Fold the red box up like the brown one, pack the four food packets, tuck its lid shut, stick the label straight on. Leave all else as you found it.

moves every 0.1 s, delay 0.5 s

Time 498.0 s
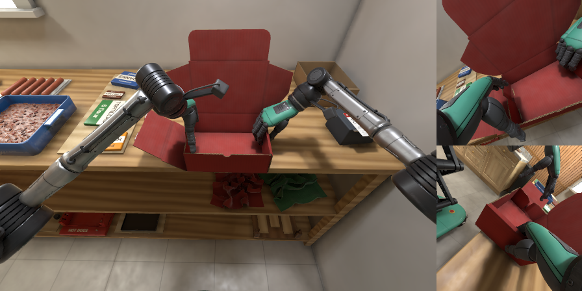C547 R537613361495600500401495485004t515551623i521571625m504569624r487567622l473568609e582563288 L480592348511599497506496400096t516513623i521394624m504392624r488388619l472394601e412578280 E503543

Ri500490498r500498499 L510499498501510501500t500492501i500514501m500509500r500510500l500508504
L518499497502519502500t500489501i500515501m500512500r500512500l500511505e500495505
R500500500e501497501 L523499496502523503500t500488500i500513500m500512500r500513500l499512503e501494506
Rm500493497r501497499 L523499496502524503500t499488500i500513500m500512500r500513500l500512502
R500500500 L523498496502524502500t500488500i500512500m500512500r500513500l500512500
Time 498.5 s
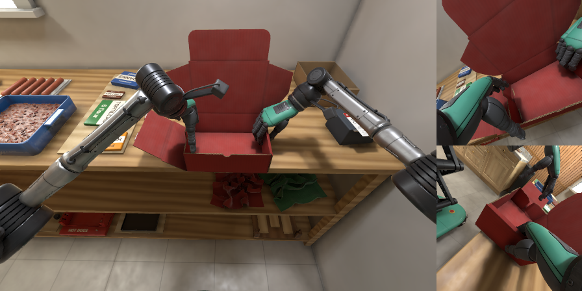C547 R537613361495600500401495485004t515551623i521571625m504569624r487567622l473568609e582563288 L480592348511599497506496400096t515512623i521396624m504394625r488394621l473400604e412578280 E503543

L523499496502524502500t500486500i500513500m500512500r500512500l500510500
L523499496502523502500t500488500i500505500m500512500r500512500l500503500
R500500500 L523499496502523502500t500489500i500505500m500512500r500506500l500504500
L523499496502524502500t500499500m500501500r500506500
L523499496502524502500t501488498i500510499m500502499
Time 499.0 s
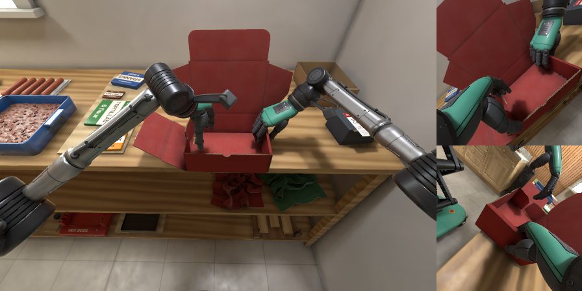C547 R537613361495600499401495485004t515551623i521572625m504569624r487566621l473568609e582562288 L489592346505600497473498404067t515496624i521417625m504411625r488412621l473417610e413576282 E503543

R500500500 L523499496501523502500t500498500i500502500m500502500
L523498495502523502500t500493499i500503499
L523499495502523502500t501485496i499507498m500507499
R500500499 L522499496502524502500t500499500i500499500m501500500
L523499496502524502500t499505501i500496501m500499500
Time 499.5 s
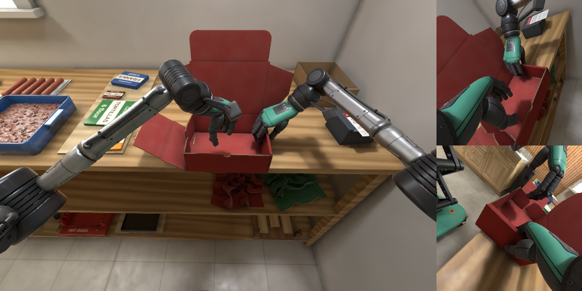C547 R537614361495600499401495485004t515551623i521572625m504569624r488566621l473568609e582562288 L502591344499600499433499425040t515481624i521429625m504424625r488426621l473426609e418574287 E503543

R500500500 L523499496502524502500m500498501
R500500500 L523499495502523503500
R500500500 L522499495502523503500
L522499495502523502500
R500500500 L520499496501521502500
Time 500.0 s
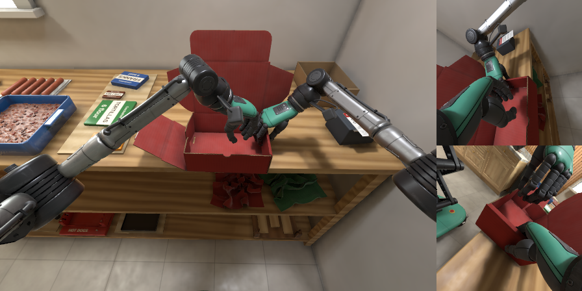C547 R537614361495600499401495485004t515551623i521572625m504569624r488566621l473568609e582562288 L513591343496600503409497458028t515473623i521432625m504429625r488427621l473426609e426571292 E503543

L513499498501514501500
L505499499
hold
hold
hold
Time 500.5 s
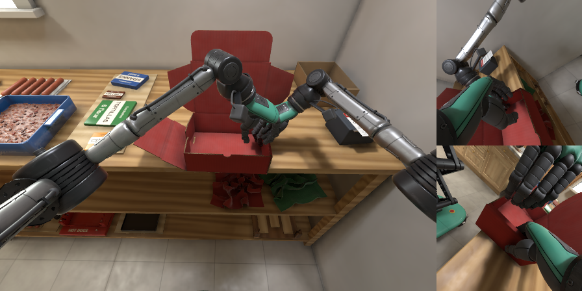C547 R537615361495600499401495485004t515551623i521572625m504569624r488566621l473568609e582562288 L524591341494599508400494494035t515478624i521429625m504428625r488427621l473426609e435568295 E503543

hold
L502507502500501500500
L504514504500502500500
L504515503
L502511502
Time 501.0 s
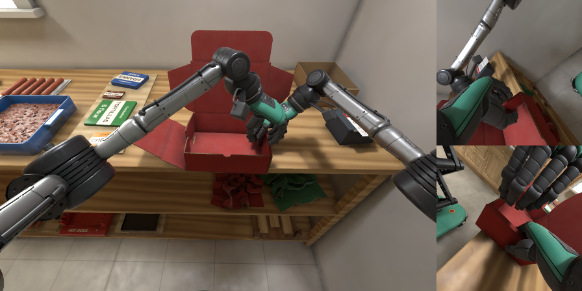C547 R537615361495600499401495485004t515551623i521572625m504569624r488566621l473568609e582562288 L526591341494599509400493502035t515478624i521429625m504428625r488427621l473426609e438566297 E503543

L500509500
L500508500
L500508499
L499510500500500501500
L498510500
Li500498501
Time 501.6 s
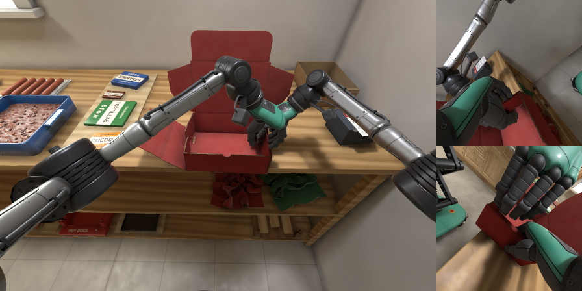C547 R537615361495600499401495485004t515551623i521572625m504569624r488566621l473568609e582562288 L527596342494599509400493504035t515478624i521429625m504428625r488427621l473426609e440568296 E503543

Rt503517492i500487497m501492497r500497499 Li500497502
Rt503520490i500486496r500496499 Li501496502
Rt503517492i500488497
Rt502516493r500497499 L497510501
Rt502514494i500489498m500493497r500498499 L496512501i501495501
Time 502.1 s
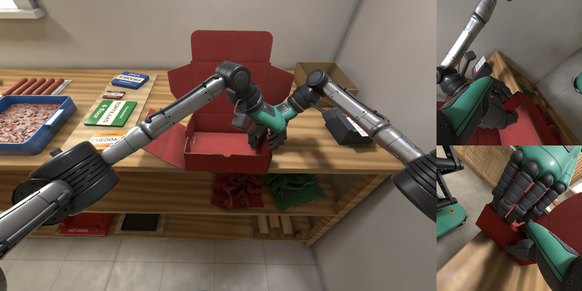C547 R537615361495600500401495486004t515551623i521572625m504569624r488566621l473568609e582562288 L528597342495599510400495504034t515478624i521431624m504428625r488427621l473426609e440569296 E503543

Rt501512495i500491498m500495498 L495514501
Rt501511495i500492498 L495515501
Rt501510496i500493498m500496499 L494516501i500498501
Rt501509496m500497499 L493516501
Rt501509497i500494499r500499500 L493517501i500499501
Lm500501502
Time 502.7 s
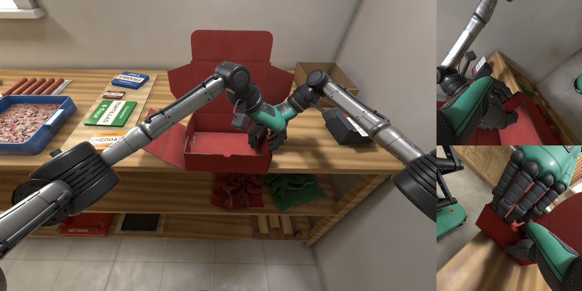C547 R537614361495600500401495485004t516551623i521571625m504568624r487566621l473568609e582562288 L528597342496599510400496504035t515478624i521429625m504428625r488427621l473426609e439569296 E503543

Rt501508497 Li500501500
Rm500497499 Lm501502502
hold
Li500502500m501502503
hold
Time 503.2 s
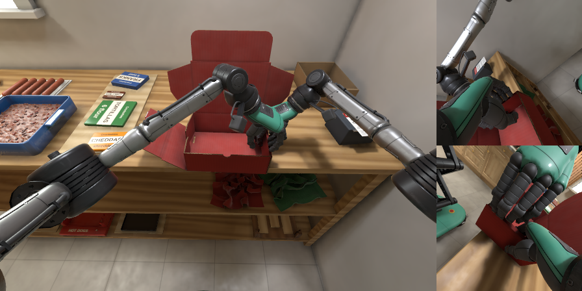C547 R537615361495600500401495486005t515551623i521572625m504569624r487566621l473568609e582562289 L527598342497599510400497504037t515478624i521426626m504427624r488427621l473426609e439570296 E503543

hold
Li499503500
hold
L493518501m501501503
L493519501
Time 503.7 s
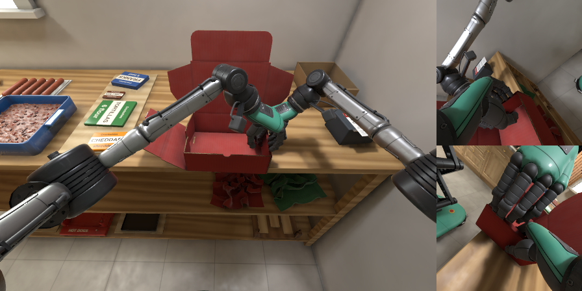C547 R537615361495600500401495486005t515551623i521572625m504569624r487566621l473568609e582562289 L527598342498599510400497504036t515478624i521426626m504428624r488427621l473426609e439570295 E503543

L493521501i500503499
L493522501
Lm501500504
hold
Lm501498504
hold
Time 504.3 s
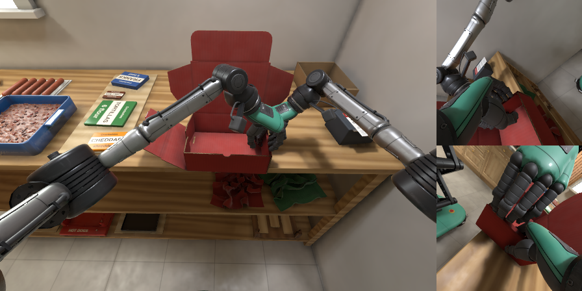C547 R537615361495600500401495486005t515551623i521572625m504569624r487566621l473568609e582562289 L528598342498599511400497504035t515478624i521428626m504429624r488427621l473426609e439570295 E503543

Lm501497504
Lm501497505
Lm501496505
L492519501i500502500
L493515500
